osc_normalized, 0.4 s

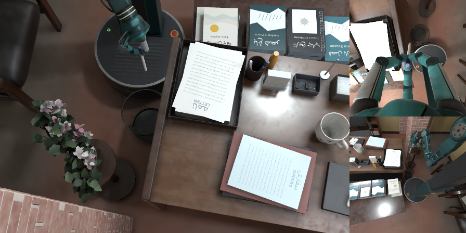R 412 149 1000, 19 9 -98, -67 -71 -20, 5, tips 0 -10 151, 10 6 152, -10 6 152. Camera 992 368 2159, -29 -6 -96, -9 100 -4

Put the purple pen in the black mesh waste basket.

[0.047, -0.205, -0.342, -0.002, 0.005, -0.147, 1.00, 0.000, 0.000, 0.000, 0.000, 0.000, 0.000, 0.000, 0.000, 0.000]
